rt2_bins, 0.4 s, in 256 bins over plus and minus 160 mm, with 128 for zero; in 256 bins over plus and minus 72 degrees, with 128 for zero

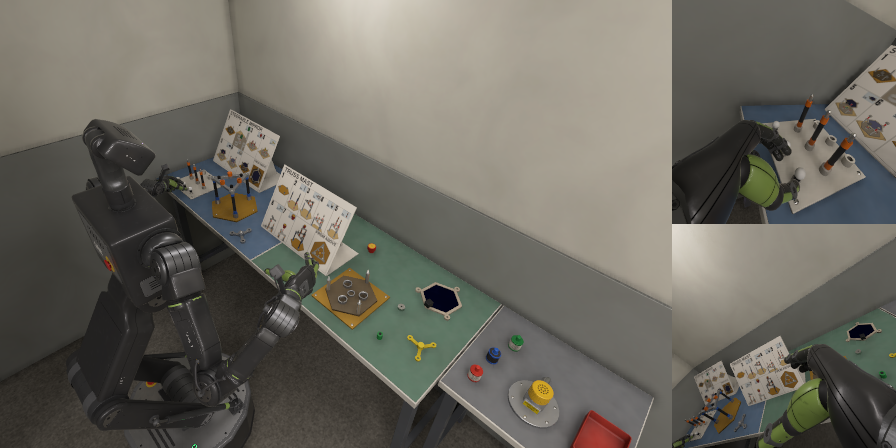R 275 -380 377, 23 92 -31, 97 -25 0, 96, tips 15 -12 123, 21 106 124, 4 106 125, -13 107 122, -28 104 102. L 431 626 61, 77 -6 -63, -8 -100 0, 34, tips 15 -22 124, 24 -72 125, 6 -72 125, -10 -40 66, -21 -39 60. Base. Camera -196 -995 1141, 57 54 -63, 71 -70 4

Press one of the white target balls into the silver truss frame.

0 128 128 128 128 128 128 0 128 128 128 128 128 128 128 128 128 128 128 128 128 128 128 148 126 115 128 128 127 164 128 128 128 128 128 128 128 128 128 128 128 128 128 128 128 128 128 128
